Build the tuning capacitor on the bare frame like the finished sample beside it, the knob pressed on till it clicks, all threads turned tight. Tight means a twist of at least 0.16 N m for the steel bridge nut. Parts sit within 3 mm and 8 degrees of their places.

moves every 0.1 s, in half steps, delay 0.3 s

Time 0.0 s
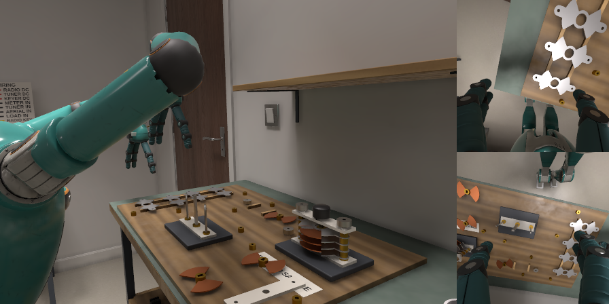C509 R463524460500600500431501572126t500425646i512574647m488574647e480486389 L425552528500600500569500427126t500575645i512426647m488426647e360506563

hold
B500498498
B498493493
B497487487
B495480480
B494475474
B492471470
B492468467
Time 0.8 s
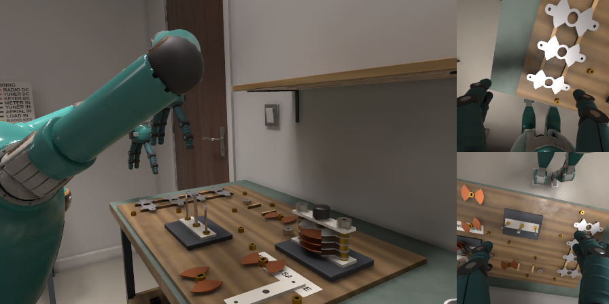C509 R465524454501600499433501574126t500425646i512574647m488574647e480486385 L430552523500600500567500425126t500575645i512426647m488426647e364506561

B491466465
B491466465
B491467466
B492470469
B493473473
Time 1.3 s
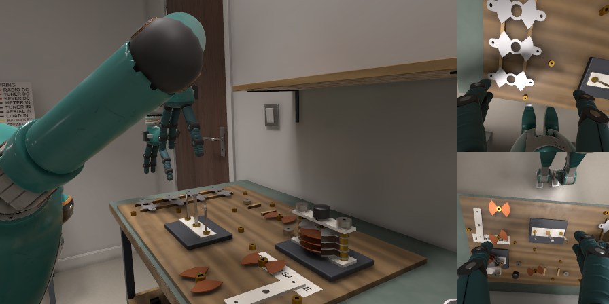C509 R475524425500600499442501582126t500425646i512574647m488574647e481486356 L448552498500600500557500418126t500575645i512426647m488426647e386506545

B495478478
B496484483
B498491490
hold
hold
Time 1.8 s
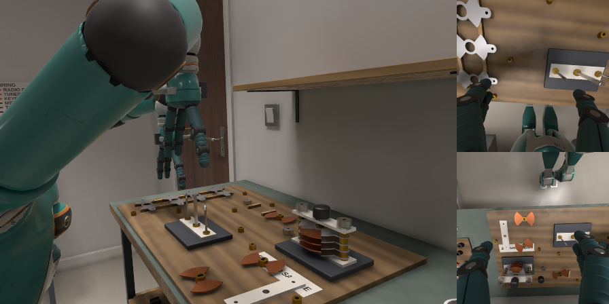C509 R481524399500600500451500587126t500425646i512574647m488574647e479486328 L461552474500600500548500412126t500575645i512426647m488426647e406506526

hold
hold
hold
hold
hold
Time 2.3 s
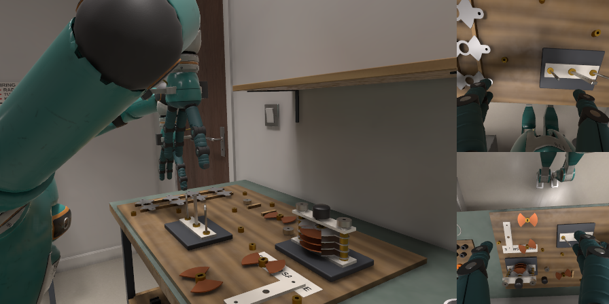C509 R481524397500600499452501588126t500425646i512574647m488574647e479486324 L462552472500600500547500412126t500575645i512426647m488426647e408506523

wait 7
Rt500506500i500494500m500494500 L497496503500496500500t500494500i500506500m500506500
Rt500512500i500488500m500488500 L494492507500490500500t500488500i500512500m500512500
Ri500489500m500489500 L487492515500482500500t500488500i500512500m500512500
Rt500510499i500490499m500490499 L481496524500474500500t500490500i500511500m500511500
Rt500507500i500489500m500489500 L477502531500468500500t500493500i500511500m500511500
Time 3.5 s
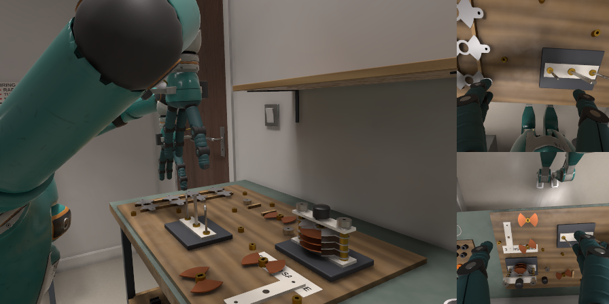C509 R481524397500600499452501588126t500426646i512572647m488572647e479486324 L462552472500600500548500412126t500574646i512427647m488427647e408506523

Rt500506500i500489500m500489500 L474508534500464500500t500495500i500511500m500511500
Rt500505500i500488500m500488500 L472512534500462500500t500495500i500511500m500511500
Rt500506500i500489500m500489500 L472512534500462500500t500494499i500511498m500511498
Rt500507500i500489500m500489500 L474514532500462500500t500492500i500511494m500511494
Rt500508500i500488500m500488500 L474516534499462502500t500492500i500512489m500512489
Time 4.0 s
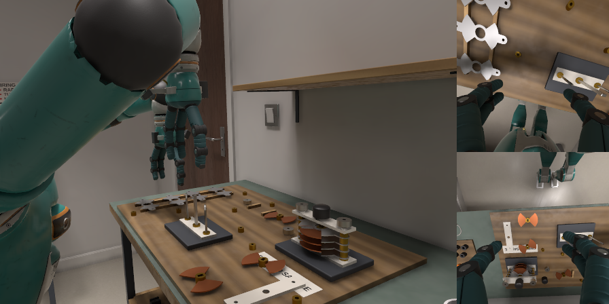C509 R481524397500600499452501588095t500442646i512554647m488554647e479486324 L457552479500600500569500427095t500558646i512446647m488446647e401505528

Rt500509500i500488500m500488500 L474516534499462502500t500491499i500513486m500513486
Rt500509500i500488500m500488500 L474516532502462501500t500491495i500511489m500511489
Rt500509500i500488500m500488500 L474518532502462501500t500491492i500503494m500503494e459496513
Rt500509500i500489500m500489500 L472518532500462500500t500491489i500503498m500503498
Rt500511500i500494500m500494500 L474518532500462500500t500488488
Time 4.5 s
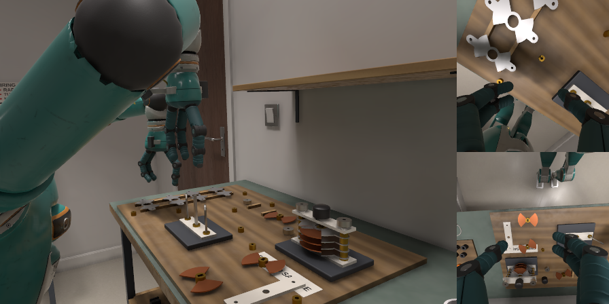C509 R481524397500600499452501588068t500452646i512537647m488537647e479486324 L450556488500600500590500456066t500548646i512465637m488465637e390507533

Rt500512500i500496500m500496500 L474522532500462500500t500491494i500501500m500501500
Rt500512500i500498500m500498500 L474520532500462500500t500499503i500503499m500503499
Rt500502499i500496499m500496499 L474520532500462500500t500504502i500501500m500501500
Rt500504499i500495499m500495499 L474522532500462500500t500500497
Ri500499500m500499500 L475524530500462500500t500497494
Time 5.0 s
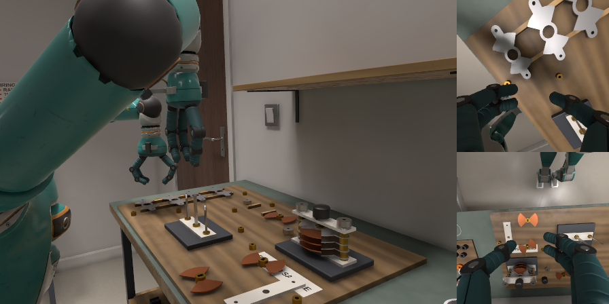C509 R481524397500600499452501588041t500466646i512525647m488525647e479485324 L443561497500600500600500491043t500531632i512471631m488471631e379507537

Rt500506499i500498499m500498499 L475526530500462500500t500496496
Rt500508498i500496499m500496499 L477526529500464500500t500501500i500501500m500501500
Rt500499500i500501500m500501500 L478526525500468500500t500498500i500500499m500500499
Rt500500501i500503501m500503501 L484524520500474500500i500500499m500500499
L490522514500482500500i500499500m500499500
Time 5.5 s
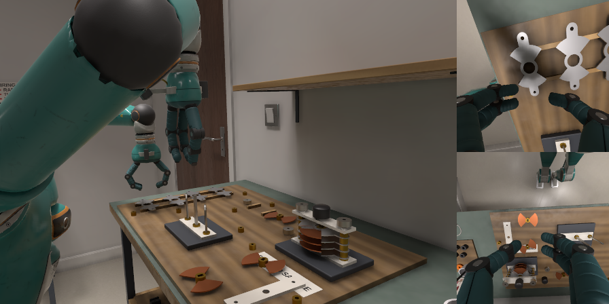C509 R481524397500600499452501588030t500474645i512521646m488521646e479485324 L436567506500600500596500527042t500531630i512472631m488472631e368509539

L493516509500488500500i500500501m500500501
L497510503
hold
hold
hold
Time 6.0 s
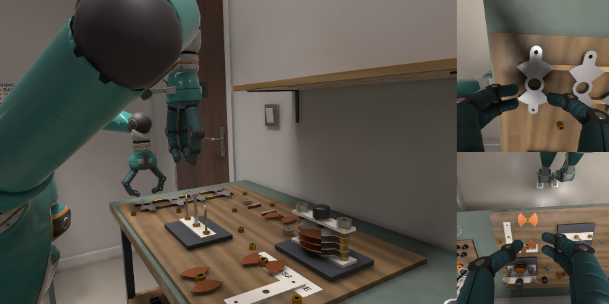C509 R481524397500600499452501588029t500476645i512522647m488522647e479485324 L432573511501600500588500547040t500529630i512472630m488472630e362510539

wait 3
L504508501501500502500
L505518504
L503526503
L501530502
L500526500
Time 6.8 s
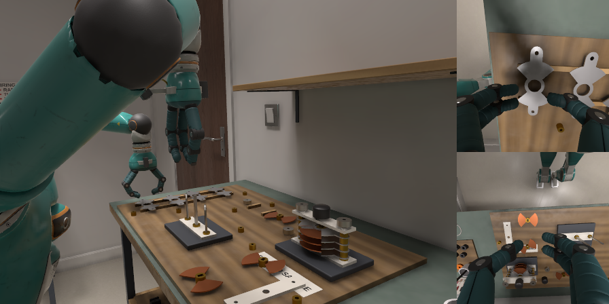C509 R481524397500600499452501588029t500476645i512523647m488523647e479485324 L432574511500600500588500548040t500529630i512472631m488472631e363511539

L500520500
L500514500
L500508500
L500504500
hold
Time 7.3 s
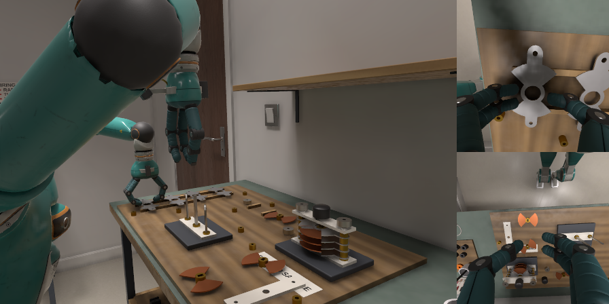C509 R481524397500600499452501588029t500476645i512523647m488523647e479485324 L433581511499600500588500548040t500529630i512472631m488472631e364513540

hold
R500508500500506500500 Lt500496500i500505500m500505500
R501520498500512500500 Lt500495500
R503538497500524500500 Li500506500m500506500
R504556495500536500500 Lt500497500i500506500m500506500
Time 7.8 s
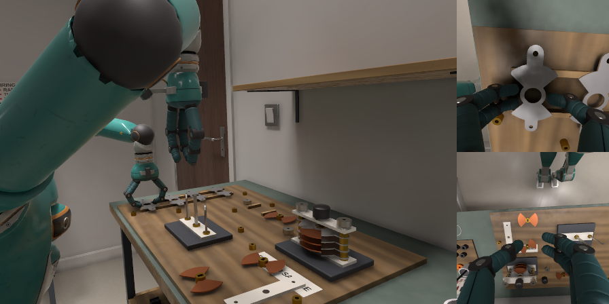C509 R481524397500600499452501588029t500476645i512523647m488523647e479485324 L433582511499600500588500548040t500529630i512472631m488472631e364513540

R505572495500548500500 Lt500498500i500506500m500505500
R506584493500556500500 Lt500502499i500501499m500501499
R506590493502560501500 Lt500500498i500501498m500501498
R506590493502560501500 L500500500t500499498i500501498m500502498
R504588493500560500500e503518490 L500490500t500496499i500503499m500504499e500490500
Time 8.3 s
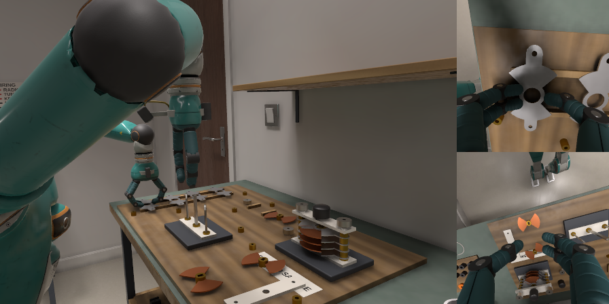C509 R482536396500600499477501597029t500476645i512523647m488523647e480489322 L432582511499600500588500548029t500525630i512479631m488479631e364513540

R504584493500558500500e504514495 L503478497m500503500e501486496
R504574493500552500500 L510462486i500503500
R504564495500542500500 L520448473m500503499
R503544497500530500500 L536444454i500503499
R502526499502518501500 L549446439501500498500
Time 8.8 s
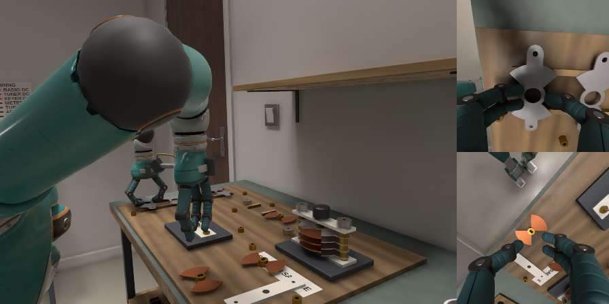C509 R483560394500600499533500594029t500476645i512523647m488523647e481495319 L433580511500600500588500548028t500525629i512480630m488480630e364512540

R502512499 L555450430
R501504498500502500500 L556454427e586480477
L559460425e588478469
L559464425
R500500500 L559468423501500498500
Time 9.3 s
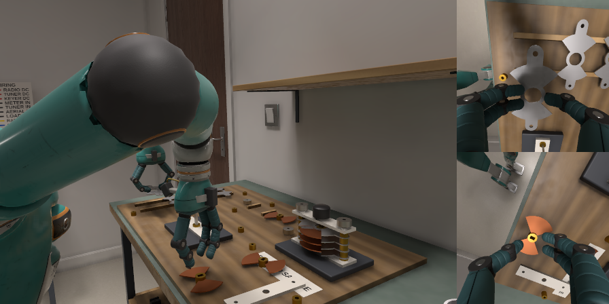C509 R484571393500600500555500584029t500476645i512523647m488523647e483498319 L443566498500600501588499548027t500525630i512480631m488480630e379508537

L559468423
L559474423
L562476422499500498500
L562482420
L560490421e565488433
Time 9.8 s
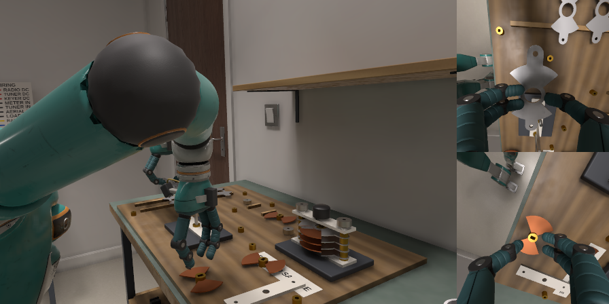C509 R484571393500600500555500584029t500476645i512523647m488523647e483498319 L459556477501600501588499548027t500525630i512480631m488480630e403503526

L553504430
L544514442
L527520464
L513520485
L503514497
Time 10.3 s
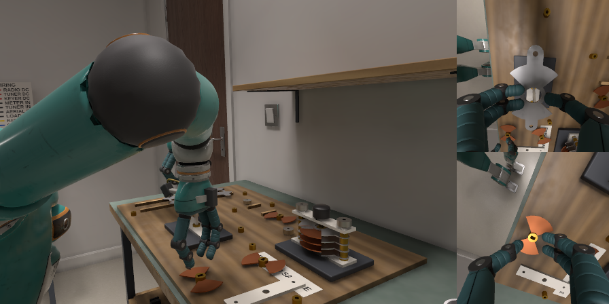C509 R484571393500600500555501584029t500476645i512523647m488523647e483498319 L475552456501600501588498548027t500525630i512480630m488480630e422501509

hold
L500500500
hold
hold
hold
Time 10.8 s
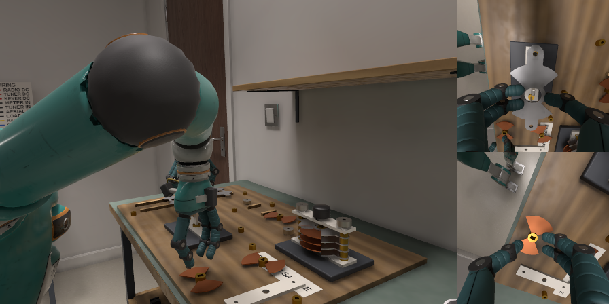C509 R484571393500600500555500584029t500476645i512523647m488523647e483498319 L479556451502600501588498548027t500525630i512480630m488480630e426503505

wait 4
Ri500506501
Ri500507501
Ri500507501
Ri500507501
Ri500507501
Ri500507501
Ri500507501
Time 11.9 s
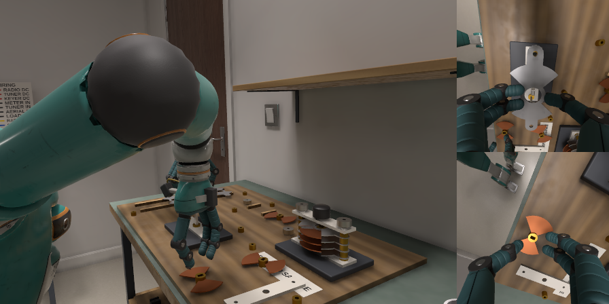C509 R484571393500600500555500584032t500476645i512529648m488523647e483498319 L479556451502600501588498548027t500525630i512480630m488480630e426503505

Ri500507500
Ri500507500
Ri500507500
Ri500507500
Ri500507500
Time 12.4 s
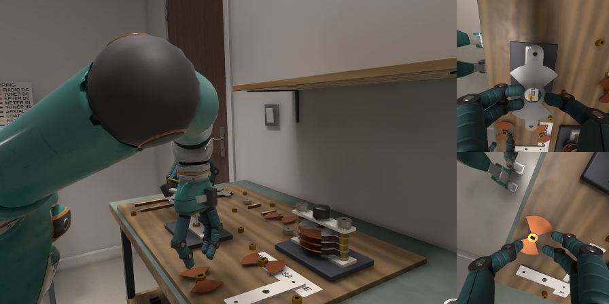C509 R484571393500600500555500584037t500476645i512539649m488523647e483498319 L479556451502600501588498548027t500525630i512480630m488480630e426503505

R500502500i500507500 L500502500
R498510501501498498500i500507499 L500512500501500498500
R495522503i500507499 L500520500
R496528501500498500500i500507499 L500520500500502500500
R498530501 L502514501
